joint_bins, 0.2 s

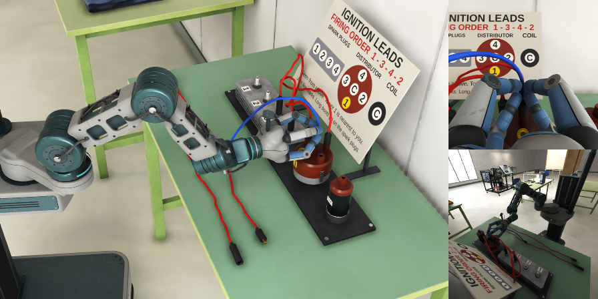R joints 39 -33 51 105 -46 -58 94, 810 -17 182, 96 28 2, 21 -67 -71, 11, tips 0 -16 156, 14 0 156, 0 14 156, -16 0 156. Torso joints 533. Base. Camera 476 -1246 1204, 6 75 -65, 100 -8 0

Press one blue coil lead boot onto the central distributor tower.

128 128 128 128 128 128 128 50 128 126 128 130 128 128 128 131 129 125 128 129 128 128 128 128
